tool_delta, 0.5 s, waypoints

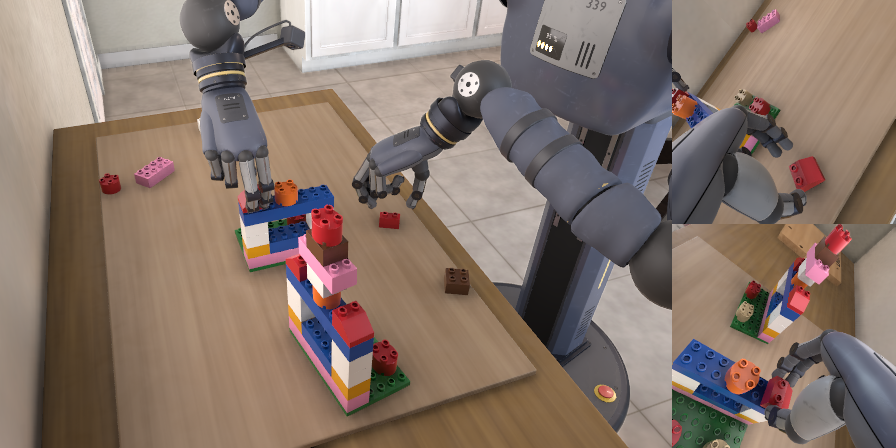R -103 441 631, 2 100 0, 31 -1 -95, 25, tips 15 26 124, 24 66 125, 6 67 125, -10 42 56, -22 42 51. L 92 516 725, 0 100 0, 99 0 -13, 44, tips 15 -17 124, 23 -76 125, 6 -76 125, -10 -40 66, -21 -39 59. Base. Camera 576, 1 62 79, 100 -1 0

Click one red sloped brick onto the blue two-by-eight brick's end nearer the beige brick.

R500500517500500500485t504535485i497480493m500484493r500500500l500500500 L500500500500500500499t500500500i500499500m500500500r500500500l500500500 B500500500
